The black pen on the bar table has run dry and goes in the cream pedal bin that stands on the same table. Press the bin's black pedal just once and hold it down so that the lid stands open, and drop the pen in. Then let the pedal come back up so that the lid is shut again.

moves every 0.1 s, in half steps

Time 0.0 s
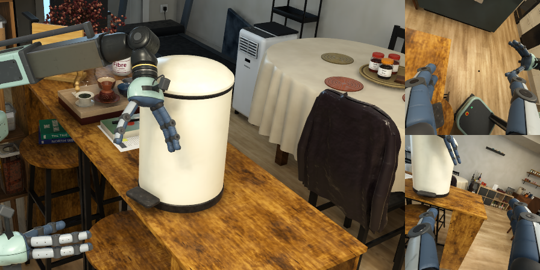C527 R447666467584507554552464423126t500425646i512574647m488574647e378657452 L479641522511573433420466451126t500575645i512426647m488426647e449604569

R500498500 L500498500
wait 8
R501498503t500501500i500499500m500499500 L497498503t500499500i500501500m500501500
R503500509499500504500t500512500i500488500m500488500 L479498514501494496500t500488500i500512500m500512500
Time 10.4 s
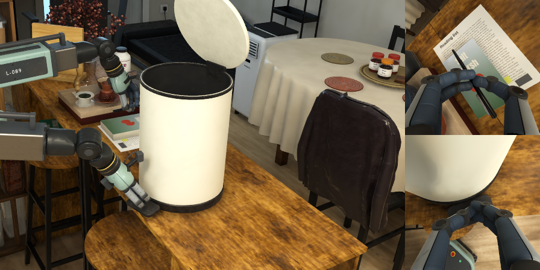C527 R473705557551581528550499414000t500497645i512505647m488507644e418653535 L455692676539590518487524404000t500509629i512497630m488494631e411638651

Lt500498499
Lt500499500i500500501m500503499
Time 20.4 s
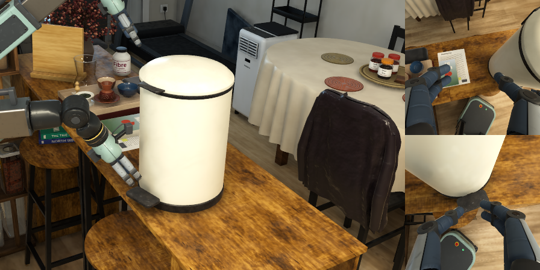C527 R464681553548583528550500414032t500475645i512523647m488524647e412634532 L458617637549586516531500405080t500549645i512452647m488452646e410580622

R442434464496500505500t500497500
R456450473m500501500
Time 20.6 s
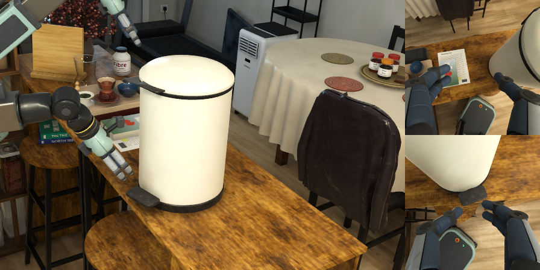C527 R459676550547584527550500414036t500473645i512525647m488526647e407630530 L458617637549586516531500405080t500549645i512452647m488452646e410580622

R472468482499500504500
hold
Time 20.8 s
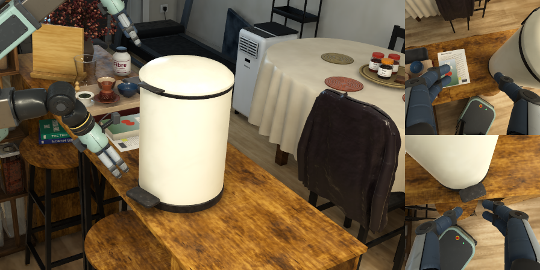C527 R457674549546585527550500414036t500473645i512526647m488526647e405627528 L458617637549586516531500405080t500549645i512452647m488452646e410580622

hold
R499498497
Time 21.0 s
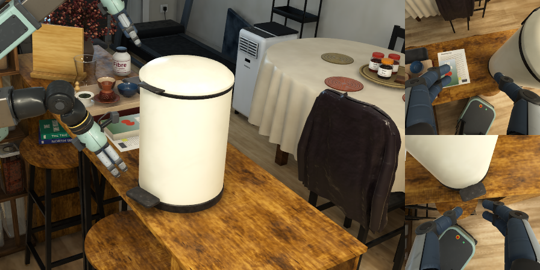C527 R457674548546585527550500414036t500473645i512526647m488526647e405627528 L458617637549586516531500405080t500549645i512452647m488452646e410580622

hold
hold
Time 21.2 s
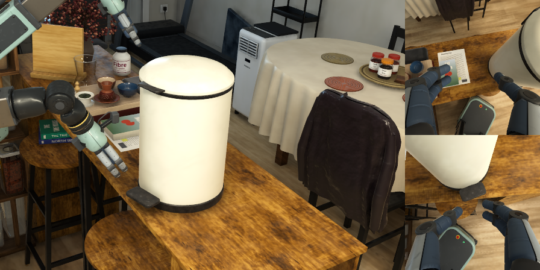C527 R457674548546585527550500414036t500473645i512526647m488526647e405626528 L458617637549586516531500405080t500549645i512452647m488452646e410580622

hold
hold
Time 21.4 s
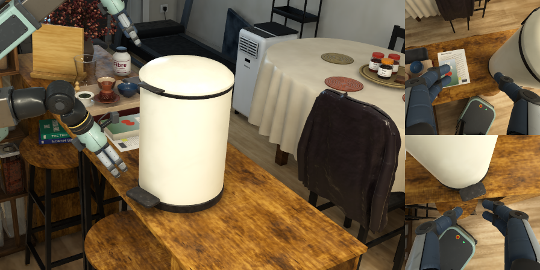C527 R457674548546585527550500414036t500473645i512526647m488526647e405627528 L458617637549586516531500405080t500549645i512452647m488452646e410580622

hold
hold
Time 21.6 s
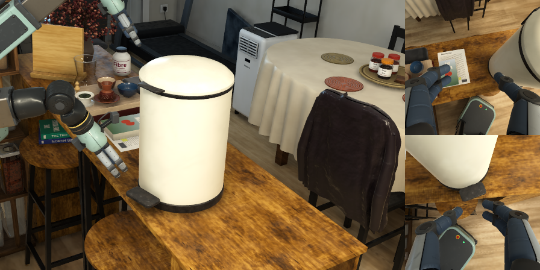C527 R457674548546585527550500414036t500473645i512526647m488526647e405627528 L458617637549586516531500405080t500549645i512452647m488452646e410580622

done
